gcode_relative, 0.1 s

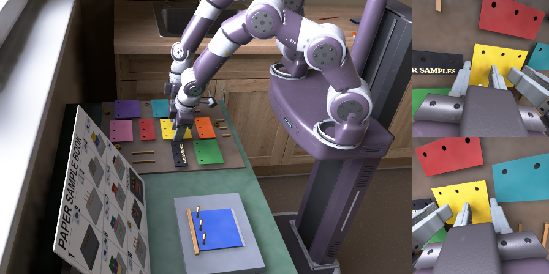R 465 -151 836, 13 25 -96, 0 -97 -25, 37. L 466 -57 837, 13 -26 -96, 0 -96 26, 37. Base. Camera 623 941 1555, -20 -79 -59, -98 19 8

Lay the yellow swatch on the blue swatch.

T1 G91 G1 X-0.4 Y0.9 Z-1.6
T2 G91 G1 X-0.1 Y-1.1 Z-2.0
